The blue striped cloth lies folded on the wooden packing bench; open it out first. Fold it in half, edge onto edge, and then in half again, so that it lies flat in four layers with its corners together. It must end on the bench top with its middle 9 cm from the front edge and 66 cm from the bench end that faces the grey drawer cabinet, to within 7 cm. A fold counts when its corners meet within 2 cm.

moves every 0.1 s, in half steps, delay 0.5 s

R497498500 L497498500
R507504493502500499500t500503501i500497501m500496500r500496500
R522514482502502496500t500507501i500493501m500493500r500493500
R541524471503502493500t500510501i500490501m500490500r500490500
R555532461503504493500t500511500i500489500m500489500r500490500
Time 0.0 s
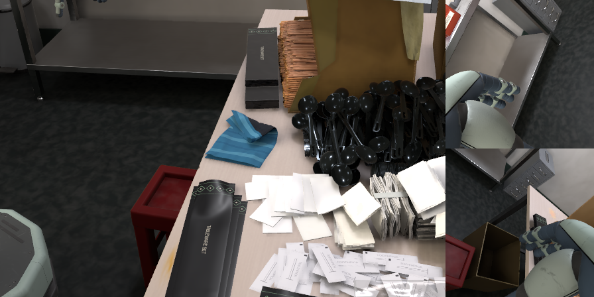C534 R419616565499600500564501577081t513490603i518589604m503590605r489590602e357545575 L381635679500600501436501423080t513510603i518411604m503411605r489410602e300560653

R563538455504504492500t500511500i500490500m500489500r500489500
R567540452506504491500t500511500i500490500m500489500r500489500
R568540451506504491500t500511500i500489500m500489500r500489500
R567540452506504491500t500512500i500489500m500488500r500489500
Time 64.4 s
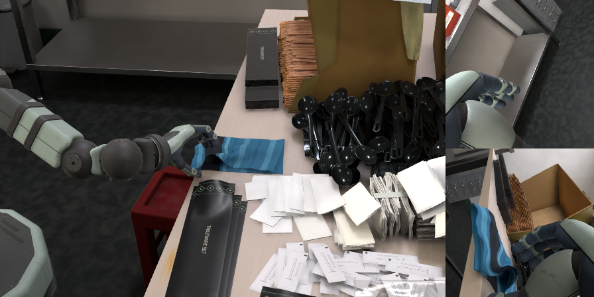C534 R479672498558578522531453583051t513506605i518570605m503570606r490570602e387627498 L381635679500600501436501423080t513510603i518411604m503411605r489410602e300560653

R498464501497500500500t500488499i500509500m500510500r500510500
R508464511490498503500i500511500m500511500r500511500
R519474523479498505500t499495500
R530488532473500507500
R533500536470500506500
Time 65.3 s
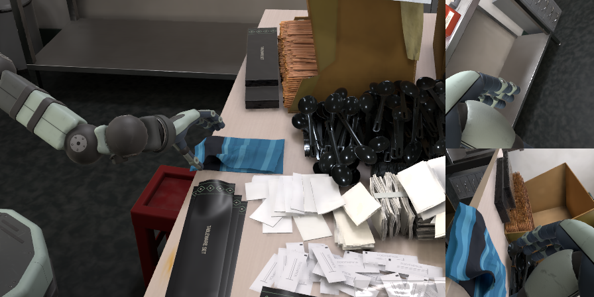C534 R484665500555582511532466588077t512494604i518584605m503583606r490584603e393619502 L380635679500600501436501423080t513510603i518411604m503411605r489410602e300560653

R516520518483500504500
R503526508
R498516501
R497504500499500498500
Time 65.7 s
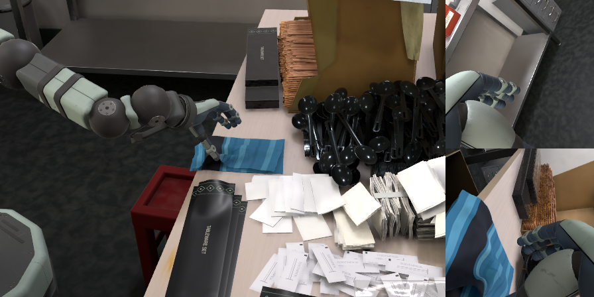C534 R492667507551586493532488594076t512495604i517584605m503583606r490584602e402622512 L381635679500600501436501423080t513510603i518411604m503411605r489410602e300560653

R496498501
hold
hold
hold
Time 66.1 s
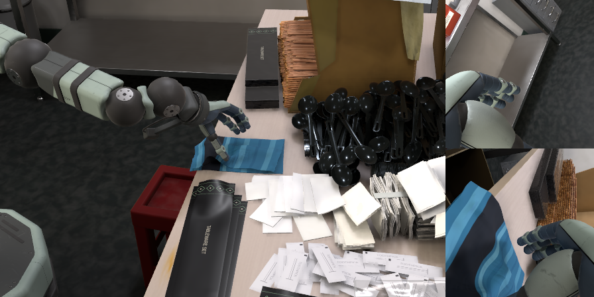C534 R494672509549586487532496595076t512495604i517584605m503583606r490584602e403624515 L381635679500600501436501423080t513510603i518411604m503411605r489410602e300560653

R493500500
R493506500
R493508500
R493506500
R494506499
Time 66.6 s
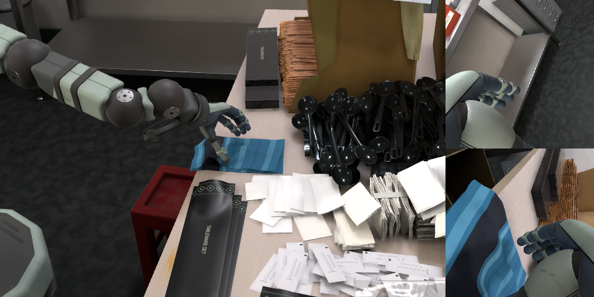C534 R494672509550586487532496595076t512495604i517584605m503583606r490584602e403624516 L381635679500600501436501423080t513510603i518411604m503411605r489410602e300560653

R494508499
R494508502
R496496501
hold
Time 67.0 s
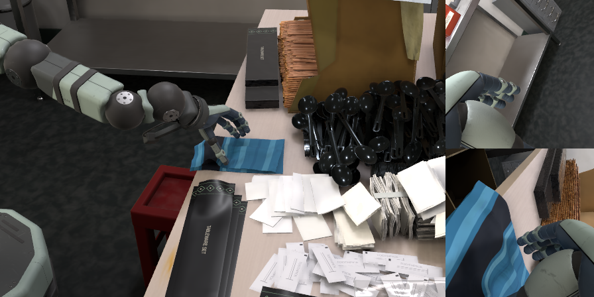C534 R494673509550586487532496595076t512495604i517584605m503583606r490584602e403624515 L381635679500600501436501423080t513510603i518411604m503411605r489410602e300560653

Rt503500501
hold
Rt502500500
hold
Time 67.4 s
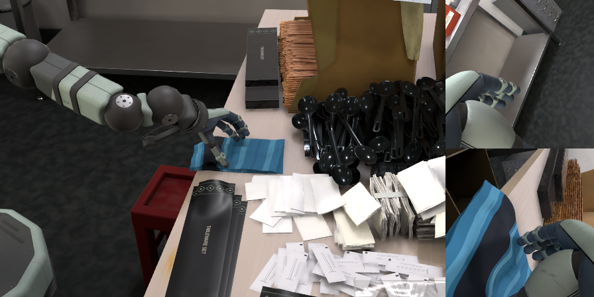C534 R493675509550585487532496595076t510495604i517584605m503583606r490584602e403624515 L380635679500600501436501423080t513510603i518411604m503411605r489410602e300560653

R497500502t501500500i500499500r500499500
R497502502t501506502i500496501m500498500r500496500
R496502505t501512502i500493501m500496500r500494500
R499502516502502503500t501510502i500495501m500497500
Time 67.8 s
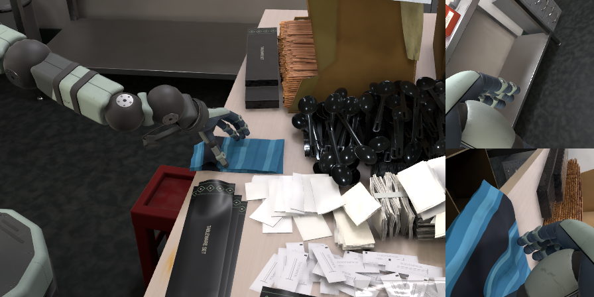C534 R494674509550586487532496595076t512495605i517584605m503583606r490584602e403624515 L381635679500600501436501423080t513510603i518411604m503411605r489410602e300560653

R504502529503506508500
R509500540504508509500t503502500r500498500
R511502546505508511500t503500500i500502500
R507502541504508509500t503498500m500501500
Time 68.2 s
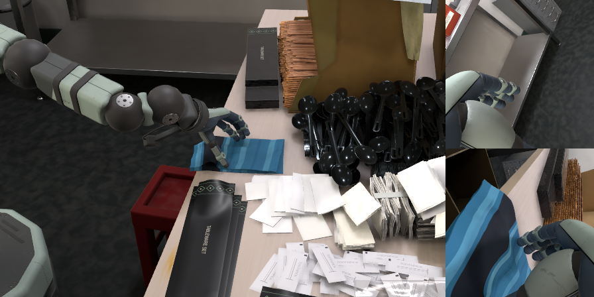C534 R494674509550586486532496595073t511496605i517582606m503583606r490582602e403624515 L380635679500600501436501423080t513510603i518411604m503411605r489410602e300560653

R504502534503506508500t503498500i500503499
R501502519t503499500
R499500508t504500500
Rm500501500
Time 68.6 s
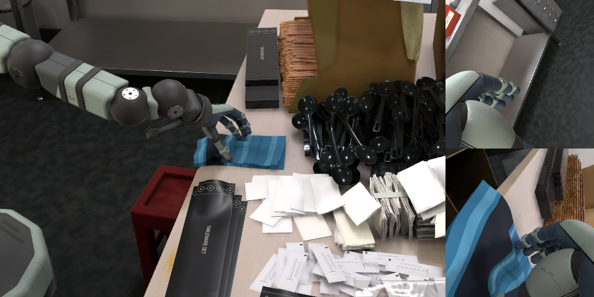C534 R496675514545588486536496593065t510502606i517578607m503580606r490578602e405626519 L380635679500600501436501423080t513510603i518411604m503411605r489410602e300560653

Rt503500500i501501500
hold
R495500503
Re502488499
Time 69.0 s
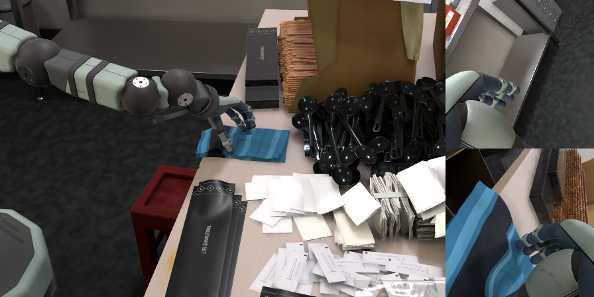C534 R497675520540590486540497592071t509497605i517580606m503581606r490577602e407627522 L380635679500600501436501423080t513510603i518411604m503411605r489410602e300560653

R495498503e503476498
R497498502e504476499
R497498502e502480499
Ri500501500e503482500
R496496501e502482499
Re500480497
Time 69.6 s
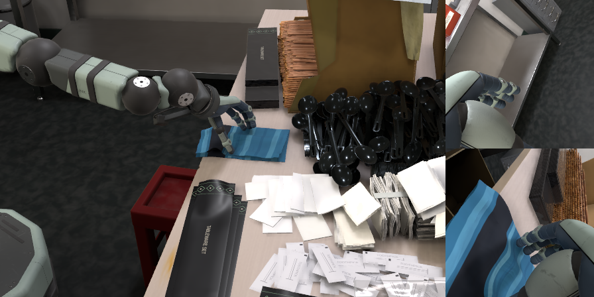C534 R497675520540590486540497592073t510496604i518581606m503582606r490577602e407624522 L380635679500600501436501423080t513510603i518411604m503411605r489410602e300560653

Re502482499
R496496501e500480497
Re500478497
R496494501
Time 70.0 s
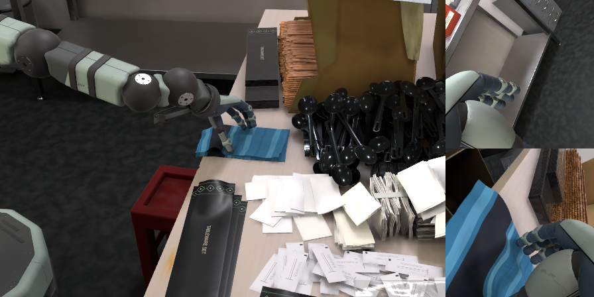C534 R497675520540591486540497592074t510495604i518582606m503582606r490577602e407620521 L381635679500600501436501423080t513510603i518411604m503411605r489410602e300560653

R494490499t501505501i500497500m500499500e499482498 Le503502498
R489472498502502499500t501520502i499489501m500494500
R483458500506504498500t502537498i499479501m500489500
R470462502514508500500t500496499i500502499m500500499r500499500
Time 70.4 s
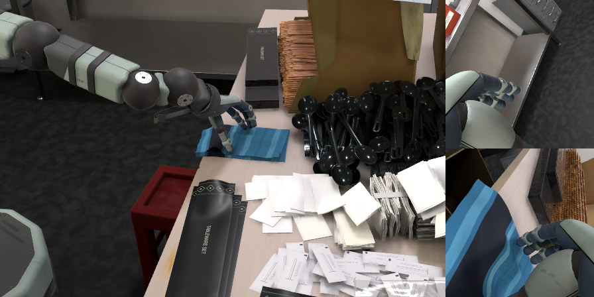C534 R497675520540591486540496592074t511496604i518582606m503582606r490577602e407616521 L381635679500600501436501423080t513510603i518411604m503411605r489410602e300560653

R457478501524512500500t500488498i501505499m500500499r500496500
R450488499532514500500t500484499i501506499m500499500
R449492497532516500500i500499499m500496500
R450494496532516500500t500502499
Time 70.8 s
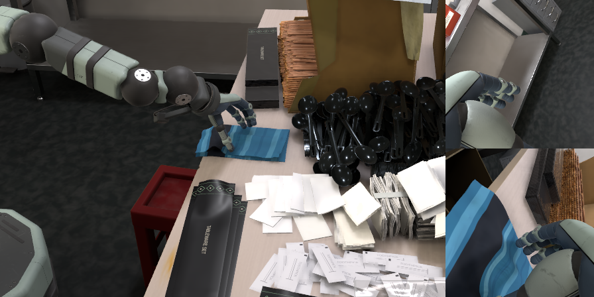C534 R497672520540591487540495591058t512507606i517576606m503579606r490577602e407611521 L381635679500600501436501423080t513510603i518411604m503411605r489410602e300560653

R452494498532516500500t500506500i500499500m500498500
R452498498533516501500t501523498i500489500m500492500
R453496499533514501500t500499500i500499500m500499500
R453496499533516498500m500501500
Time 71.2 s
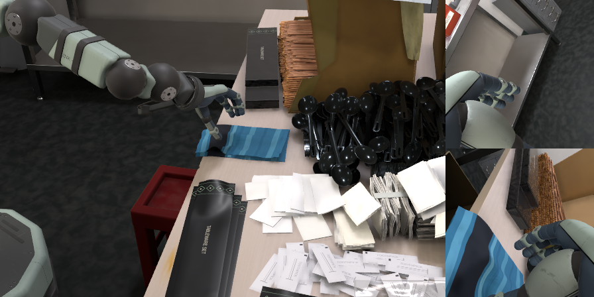C534 R489668521540592501548478585059t513504605i518575606m503575605r490574602e407602522 L381635679500600501436501423080t513510603i518411604m503411605r489410602e300560653

R454498501533516498500
R455500503530518498500t500495500e490502480
R463504504525520494500e490500483
R477510509519524489500
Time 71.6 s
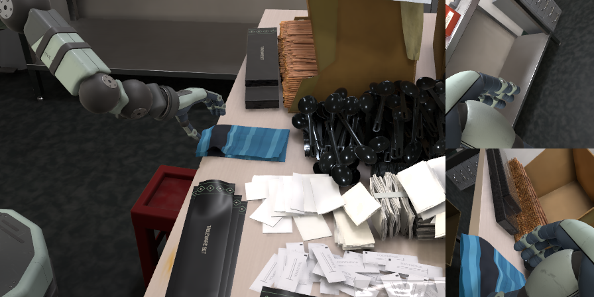C534 R479667522541589518558459571041t513516604i518569606m503570605r490573602e405598520 L381635679500600501436501423080t513510603i518411604m503411605r489410602e300560653

R488516511511528485500
R493518515507530483500
R496518515507530483500
R496518515507530483500
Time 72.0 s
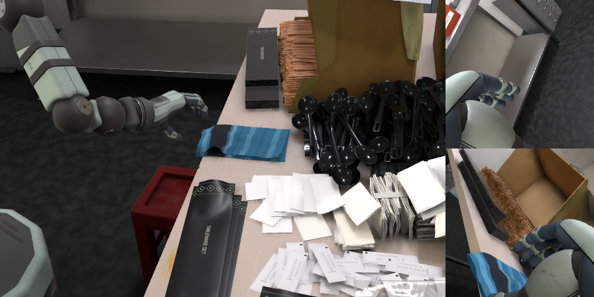C534 R470667523546583532565444551054t513506605i518573605m503572605r490573602e403597517 L381635679500600501436501423080t513510603i518411604m503411605r489410602e300560653

R497520512508530484500
R504526512508530484500
R510530510507526485500
R520532503503516490500e497554490
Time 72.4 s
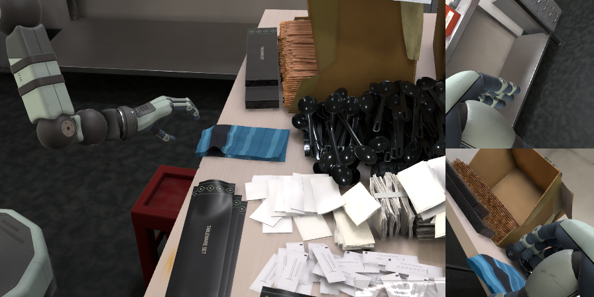C534 R469670525562574528566432532054t513506605i518573605m503573605r490573602e402600515 L381635679500600501436501423080t513510603i518411604m503411605r489410602e300560653

R522528497
R514516495
hold
hold
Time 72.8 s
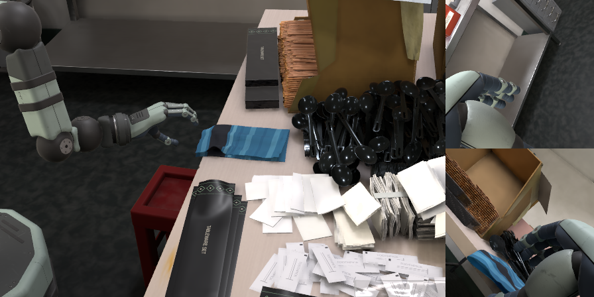C534 R470676528575564516563423513054t513506605i518573605m503573605r490573602e401610511 L380635679500600501436501423080t513510603i518411604m503411605r489410602e300560653

hold
R512496496
R527496493
R534494493
